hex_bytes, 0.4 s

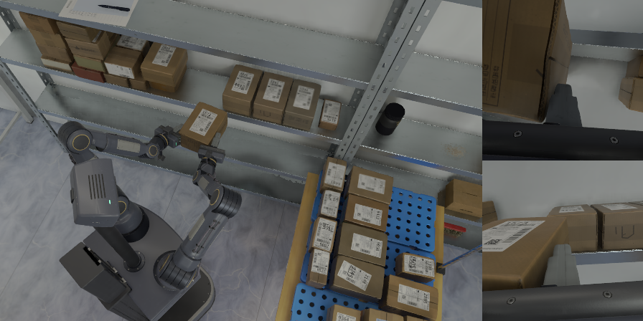R -71 1453 931, 26 -3 97, 97 -1 -26, 0. L -235 1447 972, 54 35 77, -83 7 55, 0. Base. Camera 2583, 2 87 49, 100 -2 0

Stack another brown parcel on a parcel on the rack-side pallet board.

7FE803803800800800FF38007FF804800800800FF58527F17D3
